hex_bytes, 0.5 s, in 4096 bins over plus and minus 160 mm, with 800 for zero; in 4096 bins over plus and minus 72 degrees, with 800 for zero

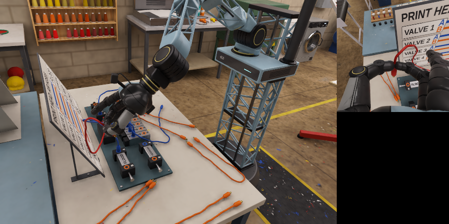R -154 442 570, -66 69 -29, -29 13 95, 0, tips 0 -8 157, 30 95 177, 0 14 159, -30 94 176. Base. Camera 746, 4 54 84, 100 -8 0

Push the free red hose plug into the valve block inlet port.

C23BD66E2878A4C716FFF8008067FF8007ED8048007FA7FF800800800800800800
